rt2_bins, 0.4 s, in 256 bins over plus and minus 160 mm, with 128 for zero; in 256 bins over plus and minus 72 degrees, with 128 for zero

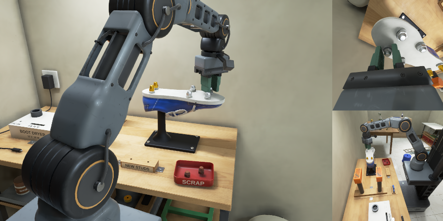R 586 -98 951, -1 0 -100, -78 63 1, 23. Base. Camera -197 -277 1203, 85 36 -39, 39 -92 -1

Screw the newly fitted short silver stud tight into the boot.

0 128 128 128 129 127 217 194 128 128 128
